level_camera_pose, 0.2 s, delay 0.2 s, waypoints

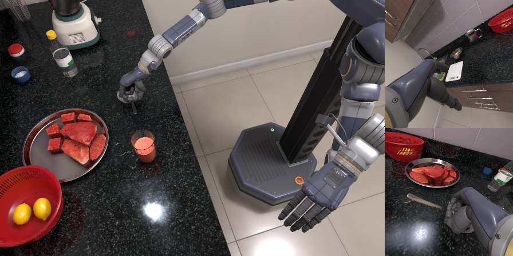R -240 900 680, -4 90 -42, -100 -8 -6, 0, tips 17 39 106, 20 50 108, 6 43 67, -10 41 60, -22 40 55. L 243 689 212, -28 94 -21, 69 34 63, 96, tips 15 12 123, 21 -106 124, 4 -106 125, -13 -107 122, -28 -104 102. Camera 954, -1 85 53, 100 1 0
R440725420496590458400492494000t500500500i500500500m500500500r500500500l500500500 L561672303472594479569534563096t500500500i500500500m500500500r500500500l500500500

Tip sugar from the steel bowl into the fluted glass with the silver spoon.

R440724419491597476401488492001t501505497i500496497l501500500 L561672303472594479570535562096
